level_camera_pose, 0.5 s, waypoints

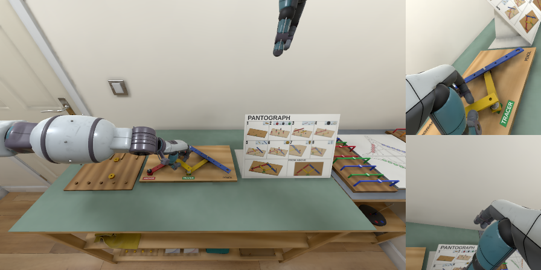R 209 43 434, 0 100 0, 45 0 89, 119, tips 21 -14 152, 30 130 154, 6 130 155. L -102 520 420, 5 100 1, -60 4 -80, 7, tips 24 -39 133, 26 -75 136, 9 -56 78. Base. Camera 571, 0 63 77, 100 0 0
R552511358500600500545500589119t500500500i500500500m500500500 L474630355505600501440504420007t500500500i500500500m500500500 B500500500

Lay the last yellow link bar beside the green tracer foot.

R552511359500600500545500589119 L474632355505600502440505420000t501492497i501507497
